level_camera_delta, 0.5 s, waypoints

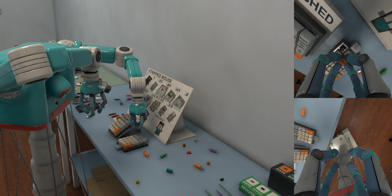R -204 440 980, 1 100 -1, -99 1 -12, 29, tips 0 -21 123, 22 0 123, 0 21 123, -21 0 123. L -40 622 1203, 1 100 -1, 87 0 50, 12, tips 0 13 123, 13 0 123, 0 -12 124, -12 0 123. Base. Camera 702, 0 37 93, 100 -1 0

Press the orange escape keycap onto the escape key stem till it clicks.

R500500500t500500500i500500500m500501500r500500500 L501522504500500500488t500492496i490500495m500511494r510500495 B500500500
